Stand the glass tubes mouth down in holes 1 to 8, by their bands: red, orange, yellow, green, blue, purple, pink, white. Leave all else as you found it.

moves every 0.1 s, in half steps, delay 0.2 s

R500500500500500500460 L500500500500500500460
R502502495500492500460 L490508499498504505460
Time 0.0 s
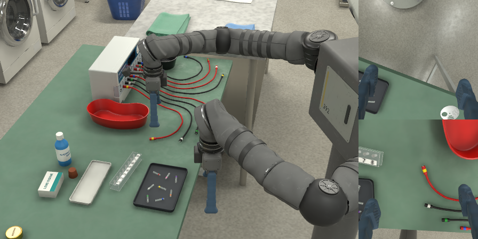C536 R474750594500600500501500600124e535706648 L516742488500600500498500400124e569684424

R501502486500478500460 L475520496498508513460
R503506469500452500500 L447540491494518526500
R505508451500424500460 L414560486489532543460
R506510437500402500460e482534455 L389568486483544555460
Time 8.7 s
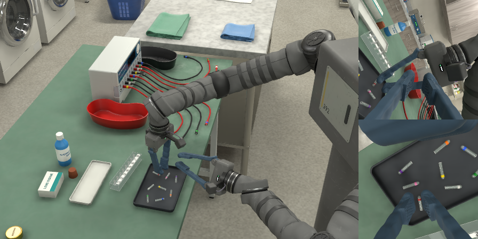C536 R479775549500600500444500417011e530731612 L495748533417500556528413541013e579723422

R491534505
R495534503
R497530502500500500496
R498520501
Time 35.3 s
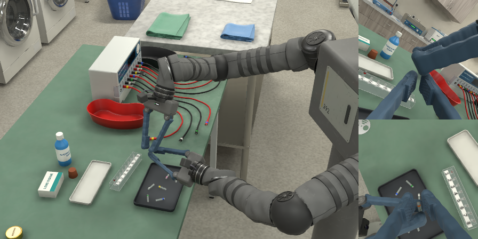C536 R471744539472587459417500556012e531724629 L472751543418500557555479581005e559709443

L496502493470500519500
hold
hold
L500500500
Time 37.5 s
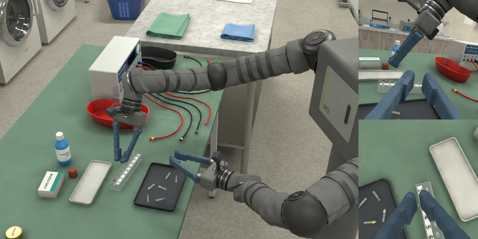C536 R445762542479587455410501543005e528726612 L490748535417500556556500583013e564702432

hold
R497510499
R498504501501500502500
R500502500
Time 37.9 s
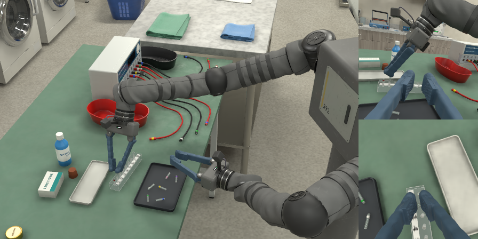C536 R442769541481587454408501539005e528727609 L490748535417500556556500583013e564702432

hold
hold
R498502501
R497504499
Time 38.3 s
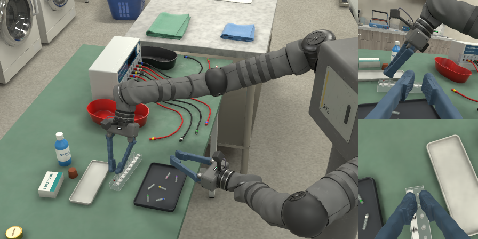C536 R442769541481587454408500539005e528727610 L490748535417500556556500583013e564702432

R497508499
R499508498
R500510500
R500512500
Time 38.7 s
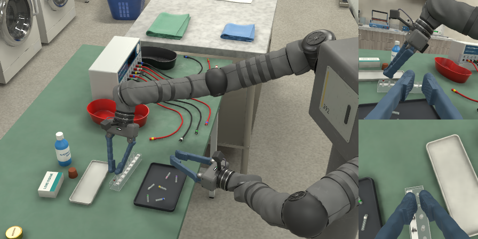C536 R442770541481587454408500539005e528727609 L490748535417500556556500583013e564702432

R500514500
R500514500
R500514500
R500512500
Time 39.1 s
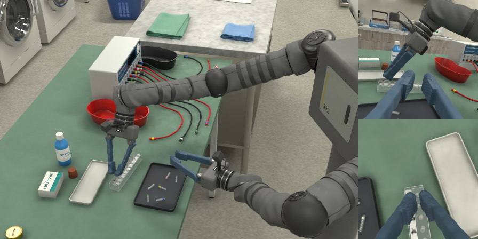C536 R442772541481587454408500539005e528728609 L490748535417500556556500583013e564702432

R500512500
R500508500
hold
R500502500
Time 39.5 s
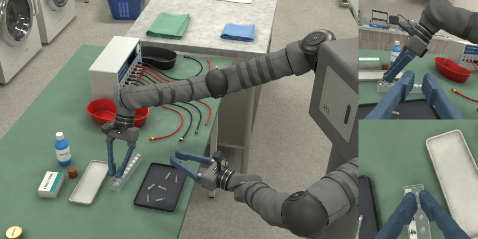C536 R442774541481587454408500539005e528728609 L490748535417500556556500583013e564702432

hold
hold
R500500500500500500505
hold
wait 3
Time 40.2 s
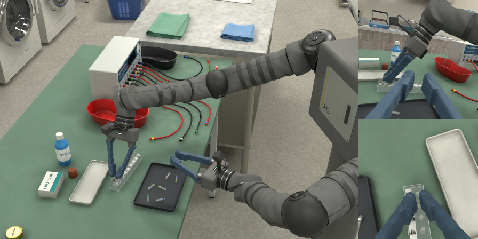C536 R442774541481587454408500539011e529729609 L490748535417500556556500583013e564702432

hold
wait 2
R502490499 L506500503510500494500
R503478498 L511500508523500485500
R512460498502504499500 L521500513543500471500
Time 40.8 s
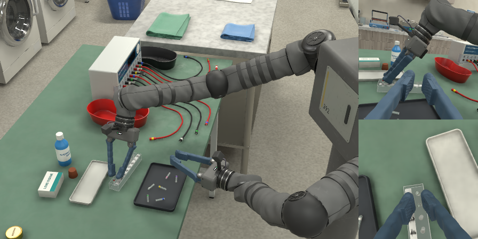C536 R442774541481587454408500539011e529729609 L490748535417500556556500583013e564702432

R525450495503510498500 L527500519561500457500e520552487
R543450495512532493500 L532502521573500450500e524562486
R558460493520556487500 L536500523579500445500
R569474492527578478500 L538500522582500445500
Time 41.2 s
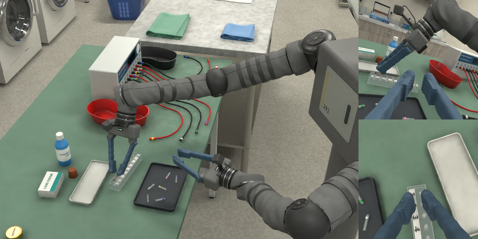C536 R444768541479587456409500542011e528728612 L494748538417500556554470579013e567709430

R577488494529596470500 L535500522578500447500
R580500492530604463500 L529500518565500457500
R582508491525608459500 L522500515548500467500
R580518492520610457500 L514500508529500482500e512524500
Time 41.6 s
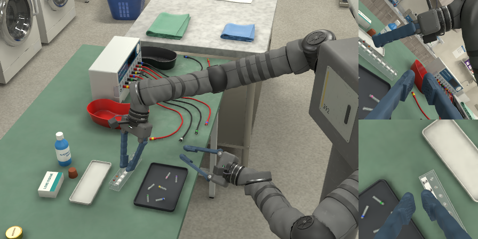C536 R457764539478596482441502581011e527724610 L500748542417500556535422552013e572721428

R579526490513610458500 L506500503515500489500
R573536491507610467500
R564542492502604476500e501500493 L500500500502500499500
R545542495499588487500
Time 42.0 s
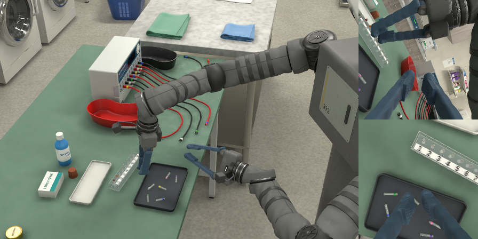C536 R469767538492600498491501600011e524718604 L502748543417500556528414542013e574724428

R528538496501566493500 L500500500
R514524497501540497500
R506512499499520498500
hold
